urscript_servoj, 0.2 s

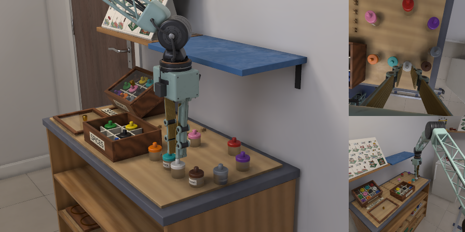R joints 41 56 70 1 55 -42, 755 -635 923, -1 2 -100, 1 -100 -2, 32. Torso joints 152. Base. Camera 58 -1771 1480, 49 81 -33, 85 -53 -4
servoj([0.7219, 0.9805, 1.2259, 0.0120, 0.9550, -0.7362])
rq_move(209)
set_torso([0.152])
set_base([0.000, 0.000, 0.0000])

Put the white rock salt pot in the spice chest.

servoj([0.7182, 0.9757, 1.2450, -0.0016, 0.9217, -0.7246])
set_base([0.000, 0.000, 0.0001])
